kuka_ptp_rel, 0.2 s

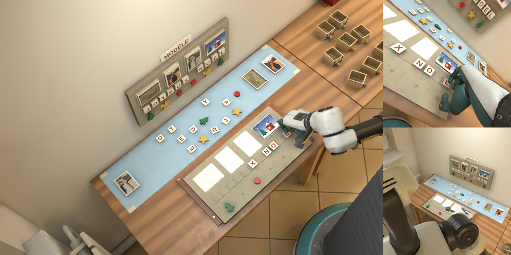R joints -23 22 128 -11 -90 68, 278 -367 27, -4 6 -100, 53 -85 -7, 17, tips 17 25 107, 17 70 108, 6 43 74, -10 40 66, -22 39 59. Torso joints 370. Base. Camera 623 213 1298, -2 -48 -88, -98 19 -8

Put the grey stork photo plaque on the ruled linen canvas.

PTP_REL {A1 0.09, A2 0.80, A3 0.54, A4 0.60, A5 -0.81, A6 0.57}
GRIP(19.8)
SET_thumb({thumb_x -1.3, thumb_y -5.7, thumb_z 1.5})
SET_index({index_x -0.9, index_y 5.7, index_z 1.6})
